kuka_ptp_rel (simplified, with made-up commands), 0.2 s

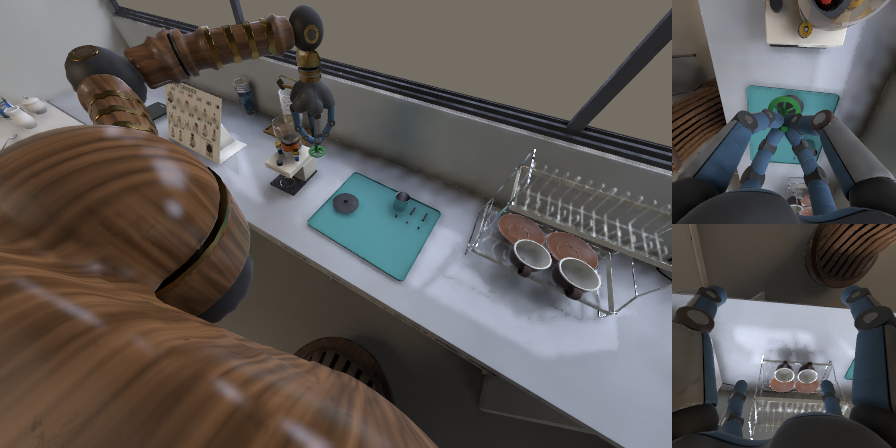R joints 102 98 -61 134 116 -104 -15, 365 -469 1303, 0 0 -100, 61 79 0, 195, tips 0 -110 179, 109 0 179, 0 109 179, -109 0 179. L joints 77 97 -84 108 99 -93 -98, 598 480 1192, 0 -1 -100, 64 77 -1, 8, tips 0 14 178, 14 0 178, 0 -14 179, -14 1 178. Torso joints 408. Base. Camera 93 41 1642, 47 33 -82, 57 -82 0

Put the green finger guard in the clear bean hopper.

R: PTP_REL {A1 0.01, A2 -0.06, A3 -0.07, A4 0.06, A5 -0.08, A6 0.03, A7 0.01}
L: PTP_REL {A1 0.60, A2 1.08, A3 1.00, A4 -5.56, A5 0.95, A6 -1.57, A7 -5.87}
L: GRIP(0.0)
L: SET_index({index_x 0.0, index_y 1.2, index_z -0.8})
L: SET_middle({middle_x 1.2, middle_y 0.0, middle_z 0.2})
L: SET_ring({ring_x -0.1, ring_y -1.0, ring_z 0.1})
